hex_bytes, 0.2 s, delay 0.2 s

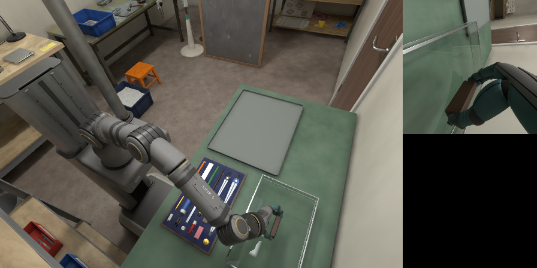R 156 719 166, 50 82 -29, 50 0 87, 66, tips 14 3 105, 18 82 106, 3 81 105. Base. Camera 799, -8 79 61, 99 11 0

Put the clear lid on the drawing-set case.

9BA7F76BC8008008005F3800800800800800800800800800800800800
